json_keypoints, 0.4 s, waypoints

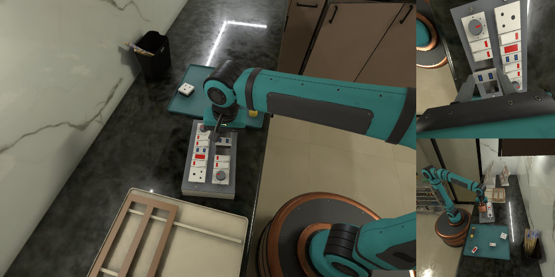R 505 -238 114, 0 0 -100, 100 -5 0, 49. Base. Camera 513 157 692, 6 -57 -82, -100 -6 -3
{"arm": {"points": [504.7, -237.9, 234.3, 470.2, -236.6, 114.3, 538.9, -240.1, 114.2]}, "base": [0.0, 0.0, 0.000]}

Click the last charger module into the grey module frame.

{"arm": {"points": [506.1, -229.2, 221.6, 476.5, -227.2, 101.6, 535.3, -230.4, 101.5]}, "base": [-0.1, -0.1, 0.000]}
